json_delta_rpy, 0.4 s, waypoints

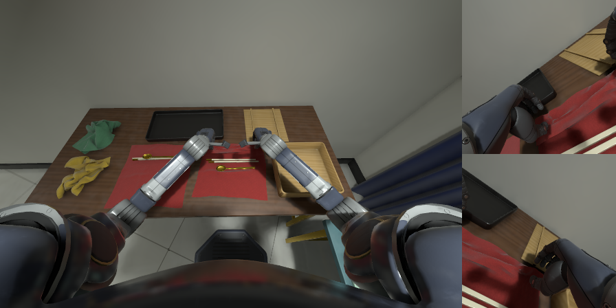R 564 -121 58, 20 6 -98, 98 0 20, 26, tips 15 27 124, 21 67 125, 4 67 125, -13 68 122, -28 69 110. L 559 94 58, 20 -6 -98, -98 0 -20, 26, tips 15 -26 124, 21 -67 125, 4 -67 125, -13 -67 121, -28 -70 109. Base. Head 0 57. Camera 103 0 674, 54 0 -84, 0 -100 0

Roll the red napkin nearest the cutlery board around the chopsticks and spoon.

{"right": {"position": {"x": -3.5, "y": 8.2, "z": -10.6}, "rotation": {"roll": 1.6, "pitch": 6.1, "yaw": 0.1}, "grip": 0.41, "thumb": {"thumb_x": -0.1, "thumb_y": -8.1, "thumb_z": 0.0}, "index": {"index_x": 0.0, "index_y": 7.9, "index_z": 0.0}, "middle": {"middle_x": 0.0, "middle_y": 7.9, "middle_z": 0.0}, "ring": {"ring_x": 0.0, "ring_y": 7.9, "ring_z": 0.0}, "little": {"little_x": 0.1, "little_y": 8.3, "little_z": 0.0}}, "left": {"position": {"x": -2.7, "y": -4.8, "z": -11.2}, "rotation": {"roll": -1.5, "pitch": 6.1, "yaw": -0.1}, "grip": 0.43, "thumb": {"thumb_x": -0.1, "thumb_y": 8.2, "thumb_z": 0.0}, "index": {"index_x": 0.0, "index_y": -8.9, "index_z": 0.0}, "middle": {"middle_x": 0.0, "middle_y": -8.4, "middle_z": 0.0}, "ring": {"ring_x": 0.0, "ring_y": -8.9, "ring_z": 0.0}, "little": {"little_x": 0.0, "little_y": -8.4, "little_z": 0.0}}, "base": {"forward": -0.2, "left": -0.2, "turn_left": 0.0}}
